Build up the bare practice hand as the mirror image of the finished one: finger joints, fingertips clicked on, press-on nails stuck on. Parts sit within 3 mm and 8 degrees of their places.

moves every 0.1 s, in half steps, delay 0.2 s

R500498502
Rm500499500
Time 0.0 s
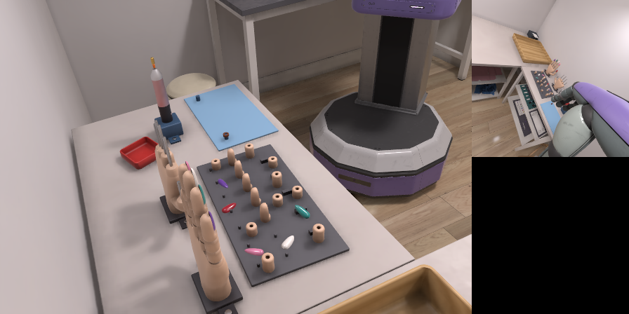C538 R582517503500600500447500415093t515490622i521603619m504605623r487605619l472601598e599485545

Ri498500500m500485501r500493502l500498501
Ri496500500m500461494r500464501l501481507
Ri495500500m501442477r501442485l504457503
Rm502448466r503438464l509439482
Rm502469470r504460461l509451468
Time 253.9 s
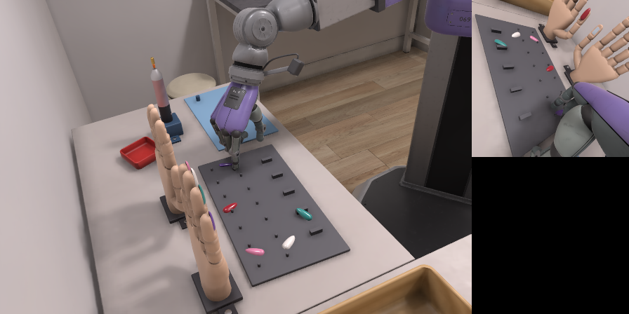C538 R497625414510599514440517422044t515505621i515591621m506537587r492531579l482532570e528567441

R514500512
R514500516i500498500
R512500516
R508500511
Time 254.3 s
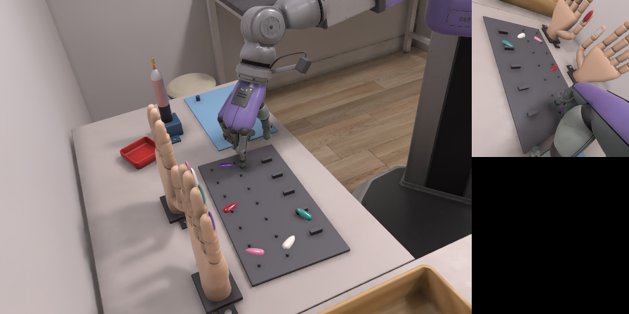C538 R500625416510599514440517422044t515505621i516591621m506537587r492531579l482532570e531567442

hold
hold
hold
hold
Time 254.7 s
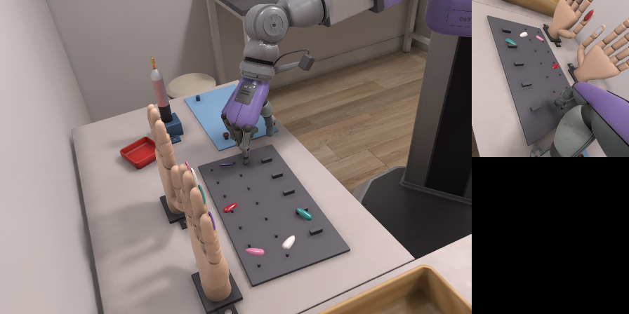C538 R501625417510599514440517422043t515505621i515590621m506537587r492531579l482532570e533567444

hold
hold
hold
hold
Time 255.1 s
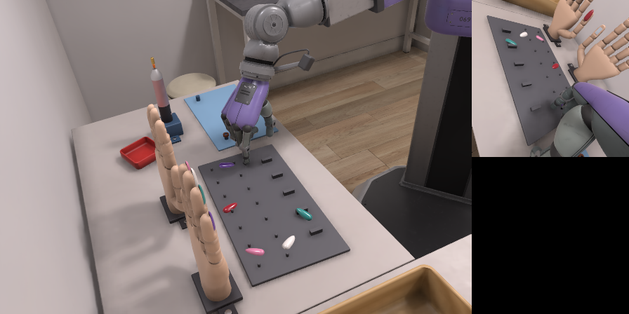C538 R501625417510599514440517422043t515505621i515590621m506537587r492531579l482532570e533567444

hold
hold
Ri500500501
hold
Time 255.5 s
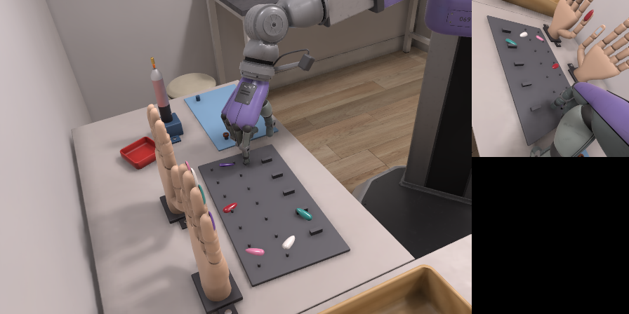C538 R501625417510599514440517422043t515505621i515590621m506537587r492531579l482532570e533567444

Rt500500499i500500499
R500492500t500504494i500496493
R498484500498498498500t500507488i500493487
R488484496493494495500t501511487i501490485
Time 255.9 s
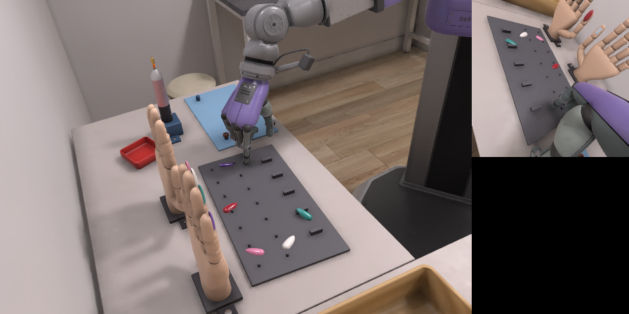C538 R501625417510599514440517421043t515505621i515589622m506537587r492531579l482532570e533567444

R479490493489490490500t501510490i501490489
R469498489486486486500t501510493i502490494
R463504488482482483500t501510496i501490498
R463506488480482483500t501511498i501491499
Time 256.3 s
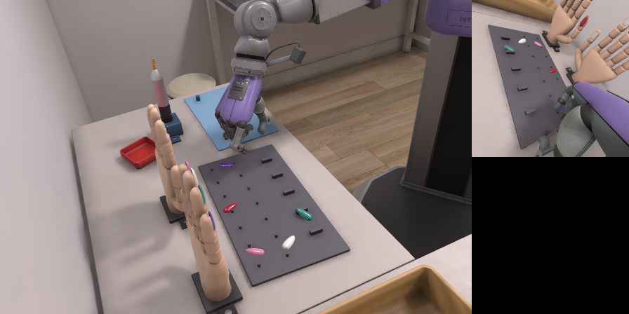C538 R499623416514599509445516418024t516518607i516577606m506537587r492531579l482532570e529566445

R467506489482486485500t501510499i501495500
R477506491488490488500i501495500
R487506494491492493500t500503500i500498500
R497504495t499496500i500497499m500499498r500499498l500500499
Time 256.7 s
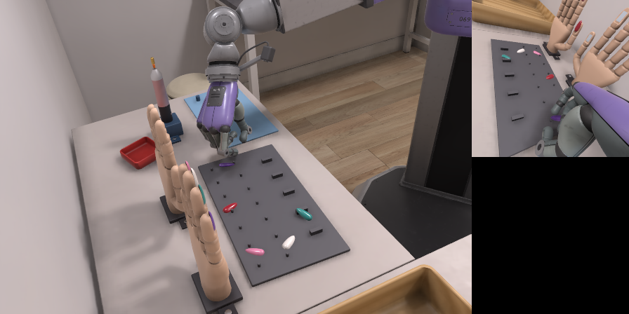C538 R492624413525597500457511411007t518530604i518568605m506537587r492531579l482532570e514569447

R500502498t500495500i500499500m500499500r500500499l500500501
Rt500499500i500498500l500500501
Rt501500500i500499500m500500501
Rt500503499i500497499m500500498r500499497l501500498
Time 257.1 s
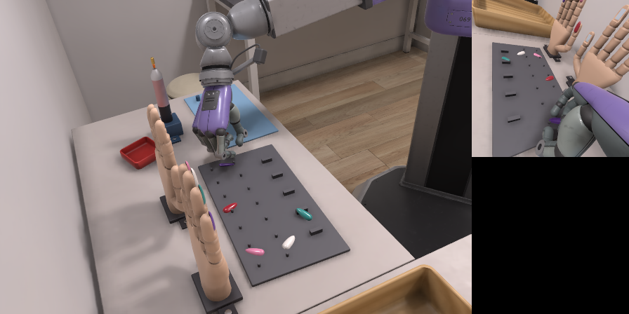C538 R491625412527596498459509409007t517528604i518565605m506536586r492531578l482532570e509571447

Rt500502500i500499500m500501500r499500500l500501500
Rt500501500i500499500
Rt500502500i500498499m500499498r500500498l501500499
Ri500500499m500500501r501500500l501500501
